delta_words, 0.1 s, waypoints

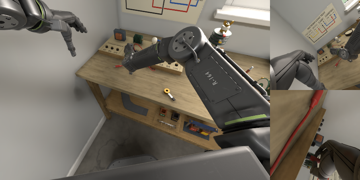R -1 426 621, 56 31 77, -78 -11 62, 2, tips 12 28 89, 15 48 92, 6 38 53, -9 36 47, -18 35 42. L -181 199 339, 4 97 24, -15 25 -96, 81, tips 13 10 103, 18 -89 104, 3 -90 105, -11 -90 102, -24 -88 86. Base. Camera 483, 0 81 59, 100 0 0

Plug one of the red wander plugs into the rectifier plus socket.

R away 1 tipaway 0 open 2t500499499i500502499m500500500r500499500l500500500 L up 1 B500500500
